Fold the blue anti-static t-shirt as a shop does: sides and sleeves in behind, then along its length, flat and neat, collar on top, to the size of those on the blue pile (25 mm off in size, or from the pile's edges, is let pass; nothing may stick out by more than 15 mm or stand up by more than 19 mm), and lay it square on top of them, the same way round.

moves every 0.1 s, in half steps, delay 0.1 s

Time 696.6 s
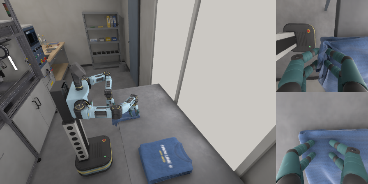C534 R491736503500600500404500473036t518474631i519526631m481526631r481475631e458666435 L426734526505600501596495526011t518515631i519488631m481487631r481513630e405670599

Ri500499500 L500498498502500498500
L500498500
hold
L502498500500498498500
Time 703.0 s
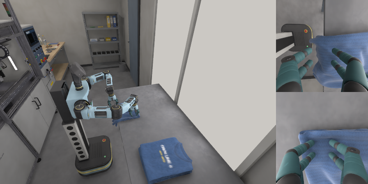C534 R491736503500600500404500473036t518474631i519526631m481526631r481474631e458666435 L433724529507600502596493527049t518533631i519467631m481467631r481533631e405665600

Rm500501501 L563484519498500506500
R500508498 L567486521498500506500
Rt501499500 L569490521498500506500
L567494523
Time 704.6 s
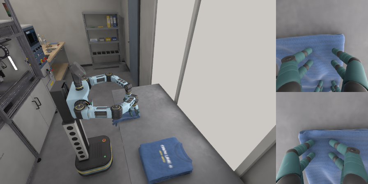C534 R491736503500600500404500473036t519474631i519526631m481526631r481474631e458666435 L475729542499600500596501527049t518533631i519467631m481467631r481533631e415668589

L506540502
R500506498m500502500 L502534500
R504506500r500498501 L504522502
R508508502 L508512502
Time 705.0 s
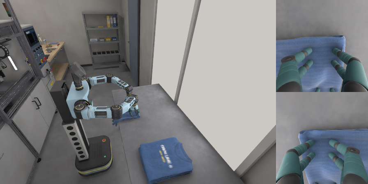C534 R491736503500600500404500473036t519474631i519526631m481526631r481474631e458666435 L477735543500600500596500527049t518532631i519467631m481467631r481533631e415671587

R512508501 L514508503t500501500
R516508503t500499500m500501500 L520508505
R518508503 L522508507t501502500m500501500r500502500
R520508505 L524508507
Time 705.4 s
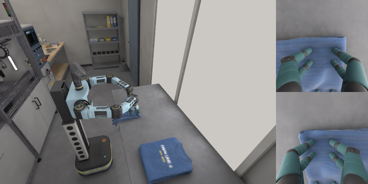C534 R493736503500600500404500473036t519474631i519527631m481527631r481475631e458666437 L479736543500600500596500527050t518532631i519466631m481466631r481532631e416672586

R522506505i500499500m500500501r500496501 L524508507r500503500
R524506505t499498500 L526508507m500502500
R524508505 L528508507
R524508505m500499500 L528508509i500502500r500504501
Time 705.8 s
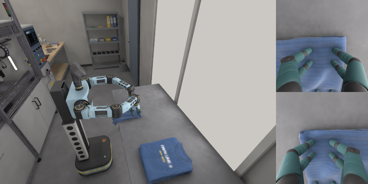C534 R496736504500600500404500473036t519475631i519527631m481527631r481474631e458667439 L483736544500600500596500527050t519532631i519466631m481466631r481532631e418672583

R524508505 L528508509t500502501
R524508507t500498501 L528508509
R526508505i500499500 L528508509
R524508505t501498501 L528508509m500503499
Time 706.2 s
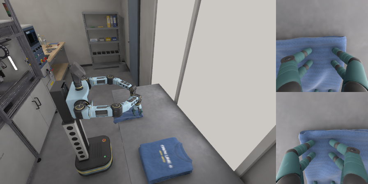C534 R500736505500600500404500473036t518474631i519526631m481526631r481474631e458668443 L487736546500600500596500527050t519533631i519467631m481466631r481532631e420672579

R524508505r500496500 L528508507t499502500r500504501
R522508505 L526508507m500502500
R522508505 L524508507
R520508505t500498500 L522508507
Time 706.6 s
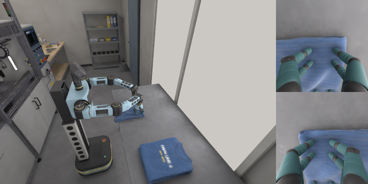C534 R504736506500600500404500473036t519474631i519526631m481526631r481474631e457669447 L492736547500600500596500527050t518533631i519467631m481468631r481533631e422672575

R518508503 L520508505
R514508503 L518508505
Lt501501500
Rr500497501
